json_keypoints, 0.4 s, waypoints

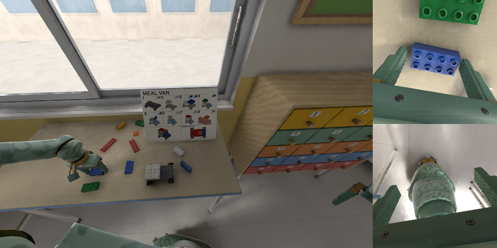R 296 -440 202, -16 1 -99, -76 -64 12, 110. L 327 499 18, 1 0 -100, -27 96 0, 77. Base. Camera 161 16 615, 68 14 -72, 20 -98 0
{"right": {"points": [314.3, -440.9, 320.0, 345.1, -398.8, 193.9, 246.1, -481.6, 209.1]}, "left": {"points": [325.2, 499.5, 138.2, 313.5, 546.1, 18.0, 339.6, 452.4, 18.5]}, "base": [0.0, 0.0, 0.000]}

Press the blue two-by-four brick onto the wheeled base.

{"right": {"points": [314.1, -441.2, 319.9, 344.9, -399.1, 193.8, 245.9, -481.9, 208.9]}, "left": {"points": [324.7, 498.8, 138.3, 316.1, 534.9, 18.1, 336.3, 462.3, 18.5]}, "base": [-0.1, -0.1, 0.000]}
